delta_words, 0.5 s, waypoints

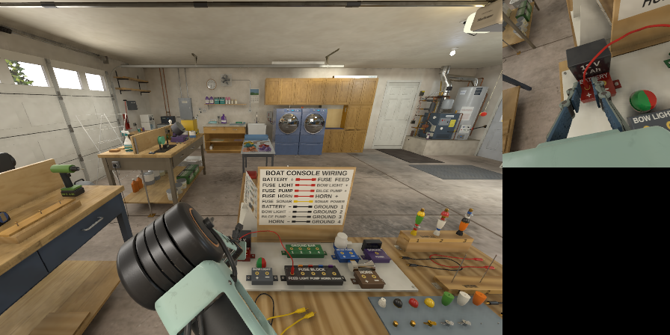R -66 614 626, 1 68 73, 100 0 -1, 26. Base. Camera 684, 0 34 94, 100 0 0

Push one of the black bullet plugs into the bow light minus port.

R right 9 up 38 near 30 tipnear 6 cw 5 open 3 B500500500
